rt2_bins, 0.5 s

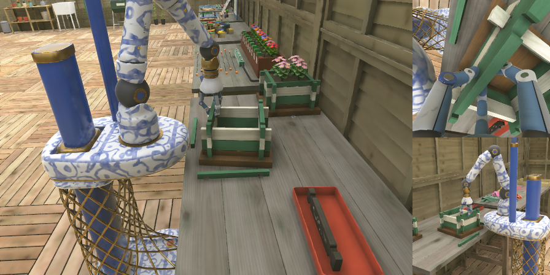R 323 174 163, 0 -1 -100, 99 -13 0, 28, tips 0 -12 147, 23 15 147, -22 15 147. Base. Camera 321 -915 661, -2 87 -49, 100 0 -5

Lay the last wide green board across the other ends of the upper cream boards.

0 128 128 121 128 128 128 231 128 128 128 128 128 128 128 128 128 128 128 128
